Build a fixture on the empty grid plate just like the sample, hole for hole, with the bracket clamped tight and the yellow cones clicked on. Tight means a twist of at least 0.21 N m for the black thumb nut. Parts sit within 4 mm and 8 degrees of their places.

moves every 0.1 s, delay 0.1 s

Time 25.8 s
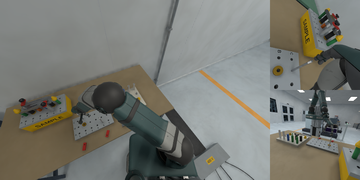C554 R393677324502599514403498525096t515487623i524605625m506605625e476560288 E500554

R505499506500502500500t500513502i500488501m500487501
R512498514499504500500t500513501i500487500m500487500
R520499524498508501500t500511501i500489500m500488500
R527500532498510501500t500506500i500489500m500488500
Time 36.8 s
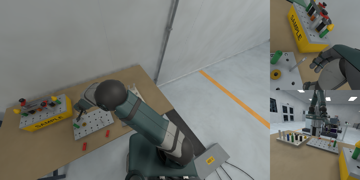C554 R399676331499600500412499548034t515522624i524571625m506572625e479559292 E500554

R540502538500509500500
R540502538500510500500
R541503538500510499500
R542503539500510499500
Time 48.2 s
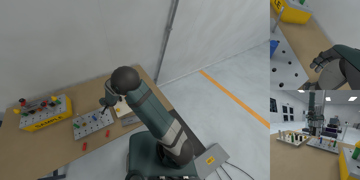C554 R436688348498600500427498569036t515521624i524572625m506573625e491557305 E500554

R542501536500511499500
R543502536500511499500
R543503536500511499500
R543504536500511499500
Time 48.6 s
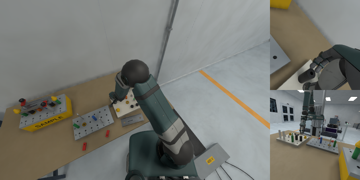C554 R453689363499600500440499580036t515521624i524572625m506573625e499557313 E500554

R542506534500510499500
R539509532500509499500
R531511525500507499500
R520511517501505500500
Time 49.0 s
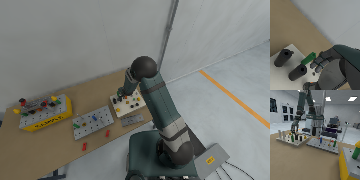C554 R469692376500600500452500588036t515521624i524572625m506573625e506560320 E500554

R512510509
R506507504
R503504502
R501501501500500500500
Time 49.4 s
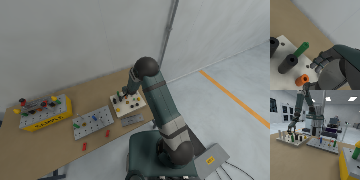C554 R473696380500600500455500589036t515521624i524572625m506573625e507563323 E500554

hold
hold
R500509500
R499517501
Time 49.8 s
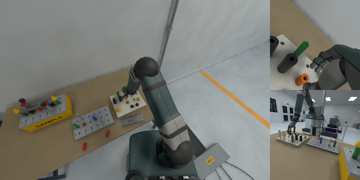C554 R473697380500600500455500589036t515521624i524572625m506573625e506564324 E500554

R499521501
R499519500
R500512499
hold
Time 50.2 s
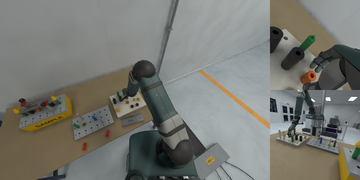C554 R473704380500600500455500589036t515521624i524572625m506573625e505570327 E500554

R501500500500500500500
hold
Rt500505500i500495500m501496500
hold
Rt500505500i500495500m500496500
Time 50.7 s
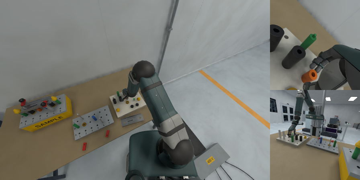C554 R473705380500600500455500589030t515525624i524569625m507570625e505570327 E500554

Rt500504500i500495500m500496500
Rt500504500i500495500m500496500
Rt500504500i500495500m500496500
Rt500504500i500495500m500496501
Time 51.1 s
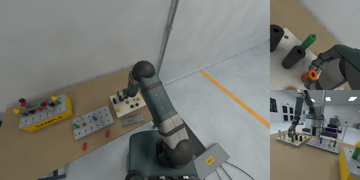C554 R473705380500600500455500589021t515529624i524564626m506565625e505570327 E500554

Rt500499500i499500500m500496501
Rm500495500
Rt500503499i499497499m500499499
Rt501510498i500494499m500498499
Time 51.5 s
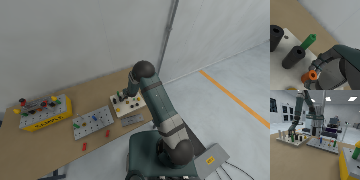C554 R473704380500600500455500589020t515528625i523563626m506562626e505570327 E500554

Rt501515496i500492498m500496498
R500498500t501513497i499493498
R500491500
R499483499i498492498
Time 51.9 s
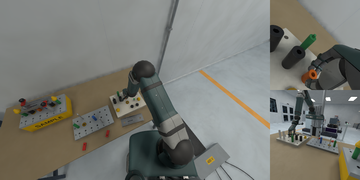C554 R473703380500600500455500589017t515530624i524562626m507562625e505569326 E500554

R497473497500499500500t502512497m499495498
R493465495500498500500
R486461489500496500500t502513496
R479460483500494500500m500495498
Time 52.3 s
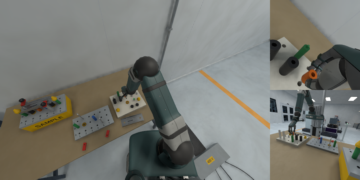C554 R470689377500600501452499588016t515530624i524562626m506561625e506558319 E500554

R470469477499492500500t503514496i498491497
R464480472499491500500t503515495i498490496m500494497
R459488469499490500500i498489496
R456492466500489500500
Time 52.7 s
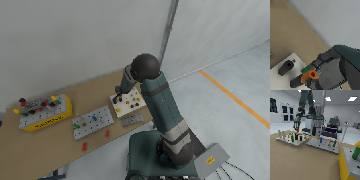C554 R456679366500600500441500581016t515531624i524562626m506561625e503551309 E500554

R454494464500488500500m500495498
R453494463500488500500
R453494463500488500500
R454495463500488500500
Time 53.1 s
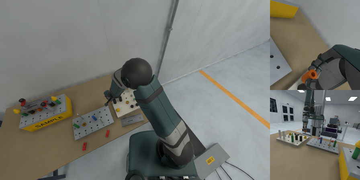C554 R437677352500600500427500569016t515531624i524562626m506561625e495550302 E500554

R454496464500489501500
R454497463499489501500
R454497463499489500500
R455498464500489500500
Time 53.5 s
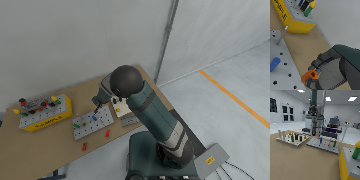C554 R418676337501600500417501556016t515531624i524562626m506561625e487552295 E500554

R458501466500491501500
R462505469500492501500
R471519476500494501500
R478533482500495500500
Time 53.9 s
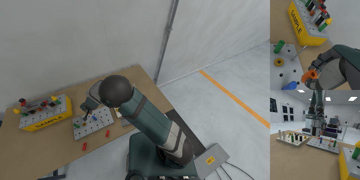C554 R403679325500600500411500545016t515531624i524562626m506561625e479557290 E500554

R482543485500496500500
R485545487500497501500
R490536491
R495525495
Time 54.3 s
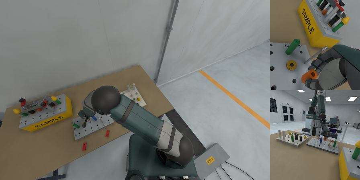C554 R396696320500600500409500541016t515531624i524562626m506561625e470571291 E500554

R499514498
R500507499500500500500
hold
R500501500
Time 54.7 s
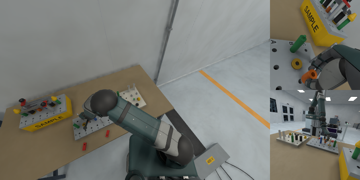C554 R396701319500600500409500541016t515531624i524562626m506561625e468574291 E500554

hold
hold
hold
R501500500499503502500
R502501501497506504500
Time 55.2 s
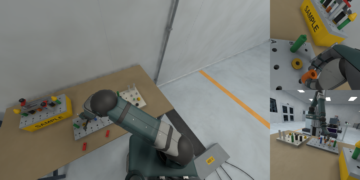C554 R396701319500600500409500542016t515531624i524562626m506561625e468574291 E500554

R502502501
R502503500i498489496m500496499
R500503500
R500503500
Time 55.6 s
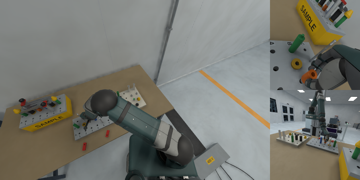C554 R396702319497600497411498546016t515531624i524562626m506561625e468575292 E500554

R500504500
R501505500
R501506500
R500506500
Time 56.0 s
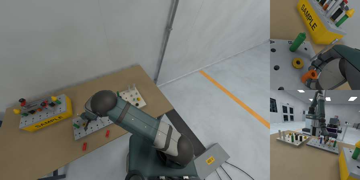C554 R396704319497600497411498546016t515531624i524562625m506561625e467577292 E500554

R500506500
R500505500
R500505500
hold
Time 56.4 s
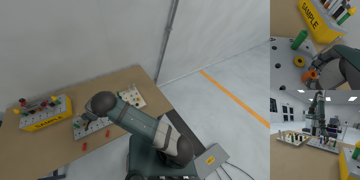C554 R396706319497600497411498546016t515531624i524562625m506561625e466579292 E500554

hold
hold
Rt501512497i499491497m500497499
Rt500504499i500497499m500499499
Rt500499500i500501500m500501500
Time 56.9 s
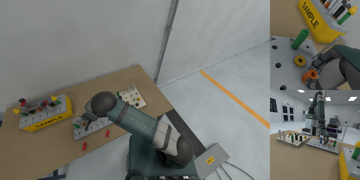C554 R396707319497600497411498546016t515530624i524562625m506561625e466579292 E500554

Rt500497500i499503500m500503500
Rt500495500i499505500m500505500
Rt500492500i500508500m500510500
Rt500496500i500506500m500507500
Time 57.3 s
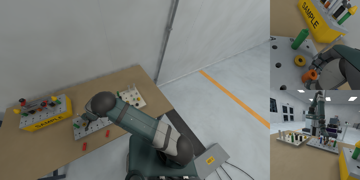C554 R396707319497600497411498546025t515526624i523566626m506565625e466579292 E500554

hold
R501499500
R501491500
R501482501
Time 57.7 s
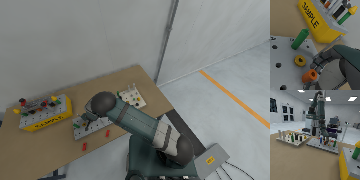C554 R396706319497600497411498546033t515523624i523571626m506571625e467578292 E500554

R504473502500501500500
R508467504500502500500
R513469508499503500500
R518475511499504500500
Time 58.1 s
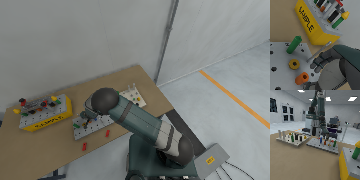C554 R398694321496600497412498548033t515523624i523571626m506571625e472567291 E500554

R521486512499505500500
R520495512499505500500
R513500508
R504500504500501500500
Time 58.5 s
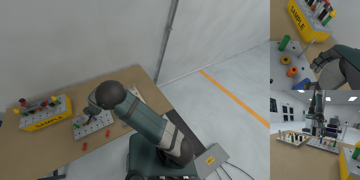C554 R406690325496600496416498554033t515523624i523571626m506571625e476563293 E500554

hold
hold
R501500500
Rt500496501i500505501m500496498
Rt500486502i498516502m499483487
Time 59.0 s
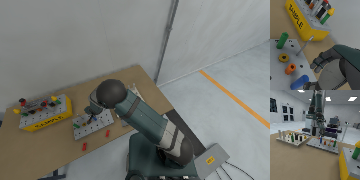C554 R407690326496600496416498554034t515522624i523572626m506570624e476563293 E500554

Rt500474501i495525501m499476471
Rt501474499i493524498m500479457
Rt501479497i494518496m501489468
hold
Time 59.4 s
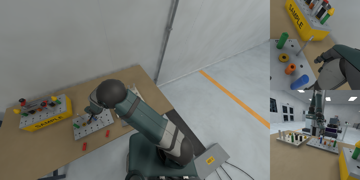C554 R407690326496600496416498554064t515493625i517601626m506543582e476563293 E500554

Rm500499494
Rm500501496
R500498500t500505501i500494501m500501497
R500488500t500515501i500488501
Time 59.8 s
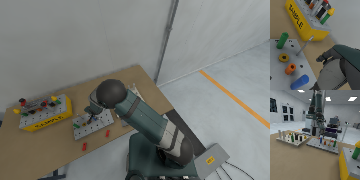C554 R407689326496600496416498554069t515489623i516603625m506543575e476562293 E500554

R501477501t500515499i500488500
R507471503500501500500t500512495i500492498
R514471507499503500500t500510490i500490488
R526481516499507500500t500511484i500488482
